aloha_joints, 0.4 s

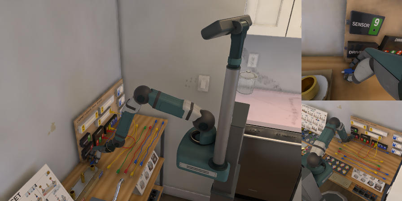R joints -12 64 97 -31 45, 682 164 866, 25 49 -84, 92 -39 4, 16, tips 15 25 125, 15 68 125, 6 44 74. Torso joints 752. Camera -151 1131 1940, 36 -81 -47, -91 -41 0
[-0.204, 1.118, 1.691, -0.539, 0.793, 0.16, 0.015, 0.025, 0.125, 0.015, 0.068, 0.125, 0.006, 0.044, 0.074, 0.752]

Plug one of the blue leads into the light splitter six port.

[-0.204, 1.130, 1.681, -0.539, 0.792, 0.09, 0.015, 0.030, 0.124, 0.015, 0.063, 0.125, 0.006, 0.044, 0.074, 0.752]
